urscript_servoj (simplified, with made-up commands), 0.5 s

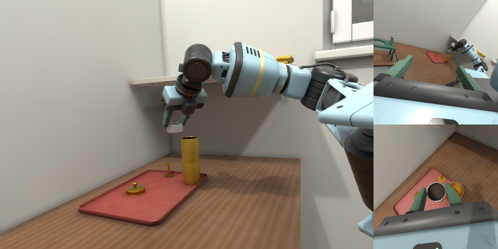R joints 103 128 -52 108 70 -82 -119, 243 -765 203, 18 -68 -71, -97 -24 -1, 47. L joints 93 10 -23 140 -111 75 39, 362 -28 289, 19 -98 -7, -93 -20 30, 110. Torso joints 264. Base. Camera 389 -50 270, -25 -96 -11, -97 25 -6
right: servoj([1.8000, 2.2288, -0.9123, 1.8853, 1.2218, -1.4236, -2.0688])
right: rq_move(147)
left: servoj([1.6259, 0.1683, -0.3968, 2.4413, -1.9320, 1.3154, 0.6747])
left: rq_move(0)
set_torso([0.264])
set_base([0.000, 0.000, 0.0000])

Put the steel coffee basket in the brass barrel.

right: servoj([1.8812, 2.3319, -1.0543, 1.8996, 1.2162, -1.3409, -2.1085])
right: rq_move(175)
left: servoj([1.6238, 0.1687, -0.3972, 2.4414, -1.9325, 1.3147, 0.6737])
